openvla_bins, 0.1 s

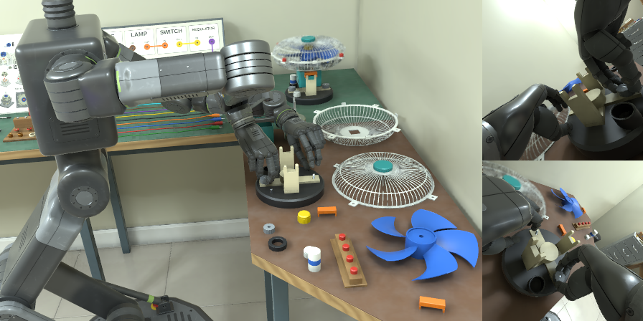R 61 40 1283, 7 88 47, 58 35 -74, 15, tips 11 30 124, 24 60 125, 6 61 125, -10 42 56, -22 42 51. L 179 8 1315, 33 93 -14, -30 24 92, 29, tips 15 -25 124, 24 -69 125, 6 -69 126, -10 -40 66, -21 -39 60. Camera 688, -7 -88 -47

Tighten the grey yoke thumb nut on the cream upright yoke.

128 128 128 128 133 131 1 128 128 128 128 128 128 128 128 128 128 128 128 128 128 128 128 128 128 128 128 128 124 128 128 128 128 128 128 128 128 128 128 128 128 128 128 128
